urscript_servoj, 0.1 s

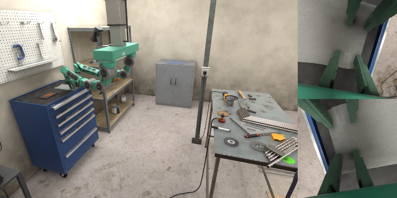R joints -13 27 49 33 146 132 60, 592 -35 83, 0 24 -97, 100 -2 0, 26. L joints -13 31 40 38 144 135 56, 599 35 84, -1 -25 -97, -100 2 0, 31. Torso joints 278. Base. Camera -783 1549 774, 28 -87 -40, -95 -30 -1
servoj([-0.2353, 0.4680, 0.8475, 0.5832, 2.5426, 2.3088, 1.0466]) # right
rq_move(191) # right
servoj([-0.2306, 0.5444, 0.7006, 0.6709, 2.5179, 2.3562, 0.9787]) # left
rq_move(178) # left
set_torso([0.278])
set_base([0.000, 0.000, 0.0000])

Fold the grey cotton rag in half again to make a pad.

servoj([-0.2339, 0.4777, 0.8284, 0.5792, 2.5542, 2.2899, 1.0544]) # right
rq_move(216) # right
servoj([-0.2293, 0.5626, 0.6729, 0.6621, 2.5363, 2.3284, 0.9919]) # left
rq_move(202) # left
set_base([0.000, 0.000, 0.0003])
